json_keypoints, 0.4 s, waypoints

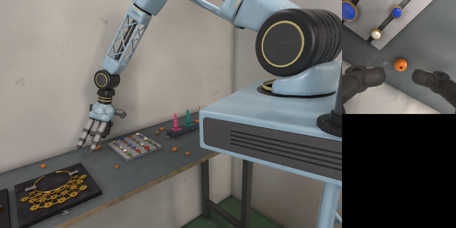R 816 65 46, 19 18 -97, -47 88 7, 35, tips 0 -30 157, 30 124 157, 0 28 160, -30 122 159. Base. Camera -55 582 457, 62 -72 -31, -77 -63 -7
{"arm": {"points": [793.1, 43.5, 161.5, 828.6, 40.6, 43.6, 802.6, 89.1, 47.5], "thumb": [0.0, -30.4, 157.4], "index": [30.3, 124.3, 156.8], "middle": [0.0, 28.1, 160.2], "ring": [-30.3, 122.1, 159.3]}, "base": [0.0, 0.0, 0.000]}

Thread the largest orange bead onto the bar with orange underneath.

{"arm": {"points": [802.1, 59.6, 145.4, 839.2, 57.2, 28.1, 813.6, 105.5, 31.8], "thumb": [0.0, -30.5, 157.5], "index": [30.3, 124.3, 156.7], "middle": [0.0, 27.7, 160.1], "ring": [-30.3, 125.0, 156.5]}, "base": [0.1, 0.0, 0.000]}
